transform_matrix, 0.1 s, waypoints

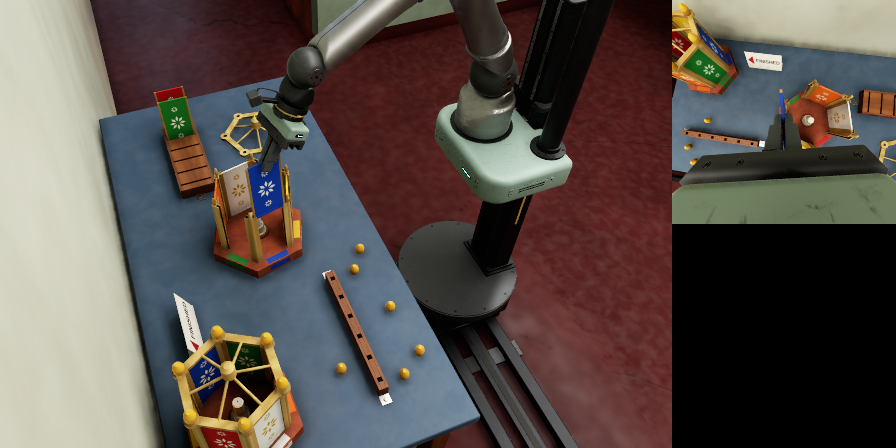R 664 130 327, 49 11 -87, 22 -98 0, 3. Camera 852 1023 1202, -23 -60 -76, -93 36 0
matrix: 0.846 0.221 0.486 0.664 0.192 -0.975 0.109 0.130 0.498 0.002 -0.867 0.327; gripper: 0.003

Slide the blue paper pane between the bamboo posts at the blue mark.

matrix: 0.844 0.221 0.489 0.664 0.188 -0.975 0.115 0.130 0.502 -0.005 -0.865 0.307; gripper: 0.000
